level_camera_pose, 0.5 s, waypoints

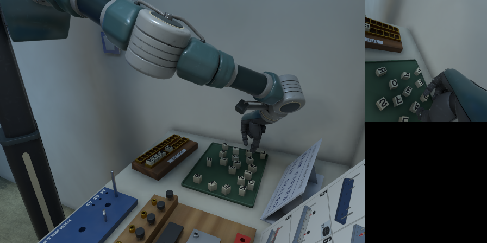R 197 366 621, 0 100 1, -25 -1 97, 14, tips 15 26 124, 15 68 126, 6 43 74, -10 40 66, -21 39 59. Base. Camera 439, -1 41 91, 100 2 0
R549592405500600501475499597014t500500500i500500500m500500500r500500500l500500500 B500500500

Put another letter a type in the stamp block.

R553598405502600501480499598014t500499500r500500499
